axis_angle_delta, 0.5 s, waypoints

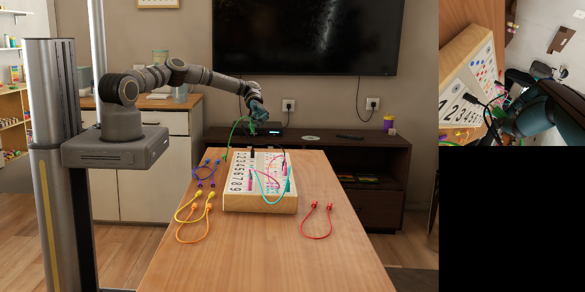R 487 151 157, -43 -78 -46, 87 -49 0, 2, tips 17 28 105, 13 48 105, 6 38 53. Base. Camera 520 -1268 465, -10 96 -26, 99 11 0

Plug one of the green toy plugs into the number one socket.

position: 0.3 -0.8 -5.6; rotation: -0.60 0.60 -0.53 1.3; gripper: 0.0; thumb: 0.1 2.4 -1.0; index: 0.5 -2.3 -1.2; middle: 0.0 0.0 0.0
base: 0.0 0.0 0.0
